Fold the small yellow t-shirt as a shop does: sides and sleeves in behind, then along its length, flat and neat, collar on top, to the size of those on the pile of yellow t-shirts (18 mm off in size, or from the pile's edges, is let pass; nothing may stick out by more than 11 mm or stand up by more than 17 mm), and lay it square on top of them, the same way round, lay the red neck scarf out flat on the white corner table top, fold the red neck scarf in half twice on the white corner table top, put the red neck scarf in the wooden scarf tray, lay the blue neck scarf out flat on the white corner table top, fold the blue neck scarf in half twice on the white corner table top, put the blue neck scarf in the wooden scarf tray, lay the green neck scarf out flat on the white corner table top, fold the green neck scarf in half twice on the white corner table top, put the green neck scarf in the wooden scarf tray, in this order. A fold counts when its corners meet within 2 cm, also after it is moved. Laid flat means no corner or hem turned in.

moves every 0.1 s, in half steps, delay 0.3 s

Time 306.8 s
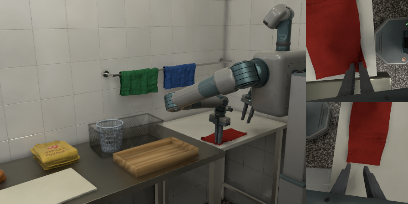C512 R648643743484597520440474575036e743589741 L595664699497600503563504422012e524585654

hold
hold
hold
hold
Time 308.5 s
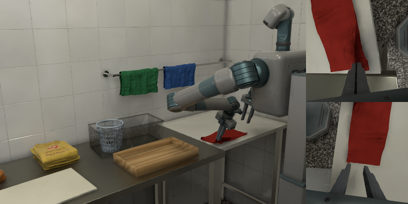C512 R648643743484597520440474575036e743589741 L594658699477591535550542424002e527586657

L491478511542508523500
L489478511542508523500
L489480513540508521500
L489480511538508521500e514524497
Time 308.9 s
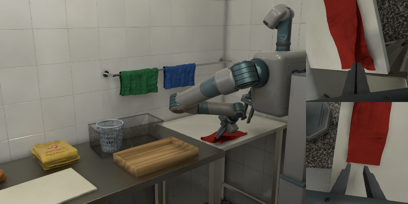C512 R648643743484597520440474575036e742589741 L593655701469579553540562432002e531588659

L489482511536508519500e509532483
L491484511534508517500e503540470
L491486509531506515500e499542464
L491488507527506514500e497536466
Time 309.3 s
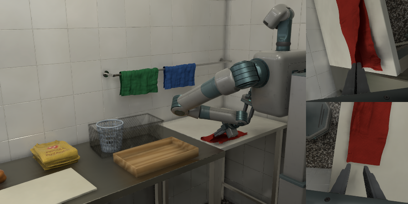C512 R648643743484597520440474575036e742589741 L592652703464561571529579447002e534591660

L491492507523504512500e498528472
L492494505515504509500e498518480
Le497508490
R500498498
